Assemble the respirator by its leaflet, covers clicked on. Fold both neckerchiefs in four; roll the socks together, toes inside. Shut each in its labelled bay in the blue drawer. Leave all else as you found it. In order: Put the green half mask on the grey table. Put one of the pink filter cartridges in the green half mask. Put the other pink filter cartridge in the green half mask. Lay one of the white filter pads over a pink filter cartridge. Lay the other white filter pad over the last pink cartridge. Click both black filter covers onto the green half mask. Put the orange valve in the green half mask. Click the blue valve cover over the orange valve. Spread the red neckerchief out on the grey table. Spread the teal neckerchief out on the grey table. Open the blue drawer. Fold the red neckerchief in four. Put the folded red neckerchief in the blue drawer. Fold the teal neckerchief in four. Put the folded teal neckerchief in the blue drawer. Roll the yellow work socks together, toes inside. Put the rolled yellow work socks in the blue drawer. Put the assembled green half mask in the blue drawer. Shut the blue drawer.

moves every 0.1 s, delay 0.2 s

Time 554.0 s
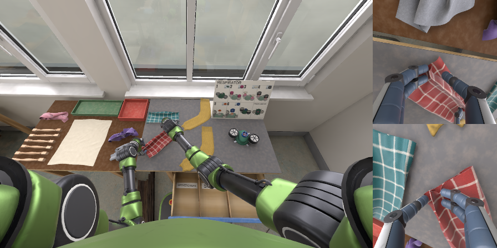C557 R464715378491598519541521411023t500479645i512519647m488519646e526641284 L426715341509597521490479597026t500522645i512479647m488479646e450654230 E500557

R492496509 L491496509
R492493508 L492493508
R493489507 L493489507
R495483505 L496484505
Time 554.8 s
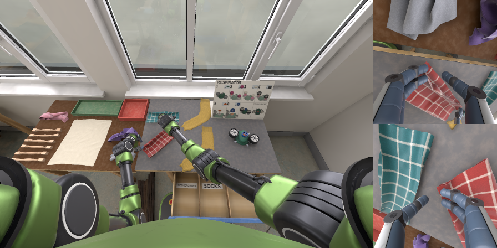C557 R460709384491598519541521411023t500479645i512519647m488519646e522638289 L421709347509597522490479597026t500522645i512479647m488479646e448655236 E500557

R503481497 L503481497
R502488497
L501494498
hold
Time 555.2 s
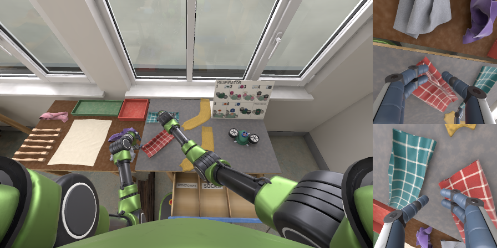C557 R460702382491598519541521411023t500479645i512519647m488519646e524639287 L422702345508597522490479597026t500522645i512479647m488479646e449655235 E500557

hold
L501499499
hold
R501499498500501500500t500495500i500506500m500506500 L502499500500501501500t500504500i500496500m500496500
R501499496500504500500 L504499501500503501500
R502500493499507501500 L506500503499506501500m500496500
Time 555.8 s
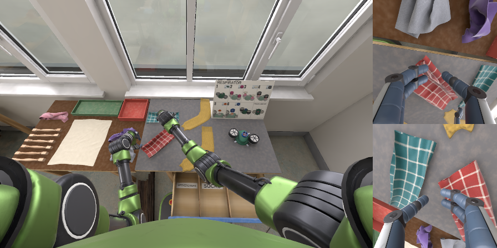C557 R461701382491598519541521411023t500479645i512520647m488519646e524639286 L422701345509597521490479597026t500522646i512479647m488479646e449655234 E500557

R502500490498509502500t500498500i500502500 L508500504499508502500
R502501488497511503500 L509501505498510502500t500501500
R503501486497513502500 L510501506498511502500
R503501486496514502500 L510501506497511502500
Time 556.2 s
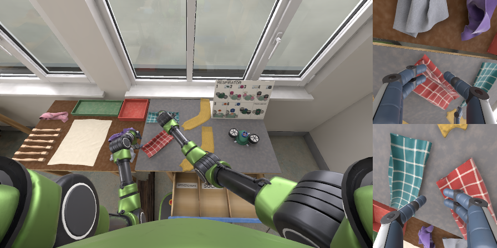C557 R461701380492598518534520408034t500474645i512525647m488525646e524640285 L423701346508598520497480598034t500526646i512475647m488475646e448655236 E500557

R503500486496514502500 L511500506497512502500
R502500486496514503500 L511500506497512502500
R502501486497513503500 L511500506498512502500
R503501486497513503500 L511501506498512502500
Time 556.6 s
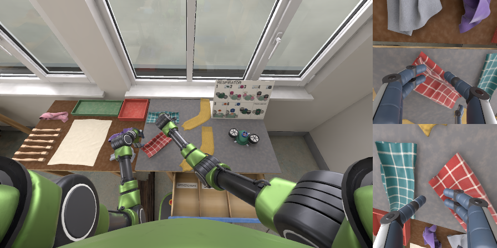C557 R461702375491598515518516403034t500474645i512525647m488525646e524641283 L427702348508598515510484598034t500526646i512475647m488475646e447655240 E500557

R503501485497514502500 L511501506498512502500
R503501485496514502500 L511500506497512503500
R502500486496514502500 L511501506497512503500
R503500486496514502500 L511500506498512502500
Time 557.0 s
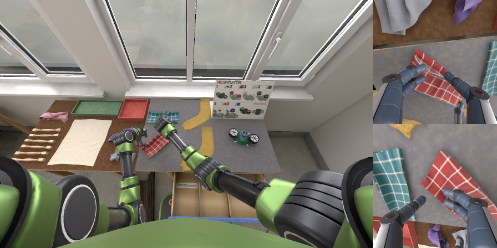C557 R462703370490599513501513401034t500474645i512525647m488525646e524643280 L430703350507599512525487596034t500526646i512475647m488475646e445655244 E500557

R503501486497514503500 L511501506498512502500
R503501486497514503500 L511501505497512502500
R502501486497513503500 L511500506497512502500
R502500486496513502500 L511500506497511502500
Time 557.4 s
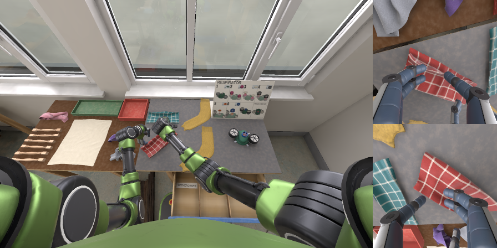C557 R463703365489599510483508402034t500474645i512525647m488525646e524643278 L434703353505600507540491591034t500526646i512475647m488475646e444655249 E500557

R503501485496513502500 L511501506498511502500
R503501486496514502500 L511501506498512502500
R503501486497514502500 L510501506498512502500
R502500486497514503500 L511500506497512502500
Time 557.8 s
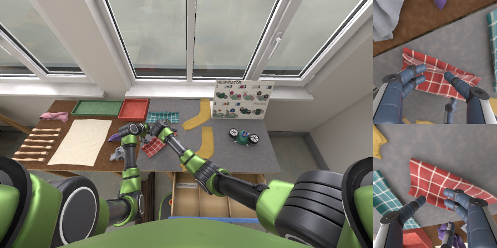C557 R463704361488599508469504405034t500474645i512525647m488525646e524644277 L437704355504600504551495586034t500526646i512475647m488475646e443655253 E500557

R502500485496514503500 L511500506497512503500
R502501485496514503500 L512501506497512503500
R502503484496513502500 L512503506498512502500
R499507484497512502500 L513507505498510502500
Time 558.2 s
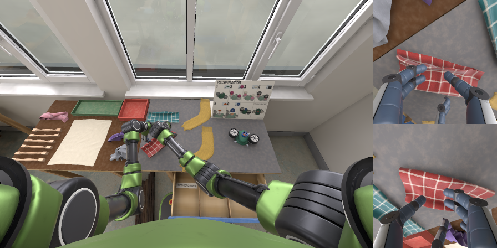C557 R464704357486599506454499411034t500474645i512525647m488525646e524644276 L440704357501600500563499578034t500526646i512475647m488475646e443654258 E500557

R496512483497510502500 L514511504498509501500
R493515484498507501500 L513514502499506501500
R492515486 L511514500
R494510490 L507510499
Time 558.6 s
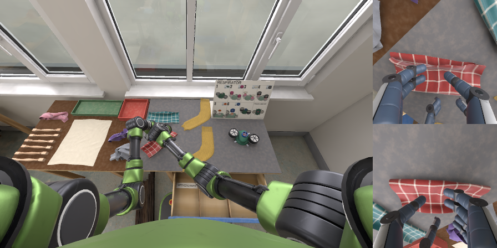C557 R463707351484599505442495419034t500474645i512525647m488525646e524645274 L444707359499600497571503570034t500526646i512475647m488475646e443654262 E500557

R497506494 L504505499
L502502500500500500500
R500500499
L501499499
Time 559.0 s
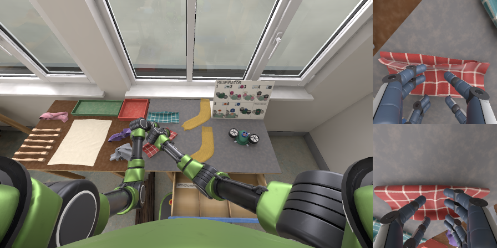C557 R461711348484599505440494420034t500474645i512525647m488525646e523644274 L447711359499600497573503569034t500526646i512475647m488475646e443654262 E500557

L501499499
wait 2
R500500499500500501500 L502500498
R500501499501500502500 L503501497
R499502499501501503500 L504503496499500499500
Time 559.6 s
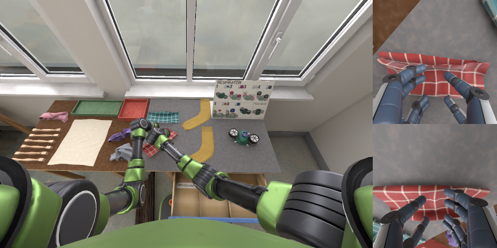C557 R461711348484599504441494420034t500474645i512525647m488525646e523644274 L447711359499600497573503569034t500526646i512475647m488475646e443654262 E500557

R499503499501501504500 L505505495
R498505499501501504500 L505506495
R498506500502500504500 L504507496499500500500
R499507500 L503507497
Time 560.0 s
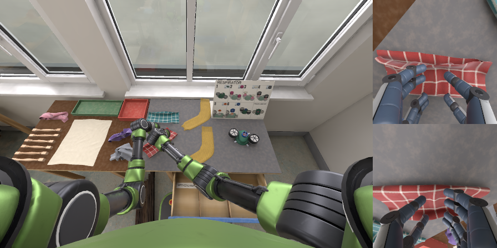C557 R460712348481598505440493420034t500474645i512525647m488525646e524645273 L448712358499600496573503569034t500526646i512475647m488475646e444654261 E500557

R500508499 L501507498
R500507499 L501506499
R500506499 L501505499
hold
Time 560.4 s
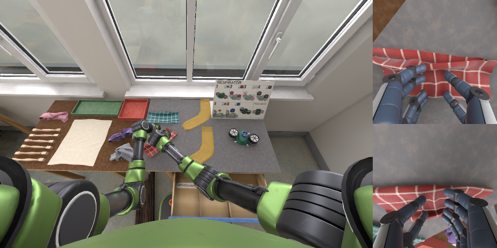C557 R459714348478597507440492420034t500474645i512525647m488525646e524645273 L449715357499600495573504569034t500526646i512475647m488475646e444654261 E500557

hold
hold
hold
L500500499
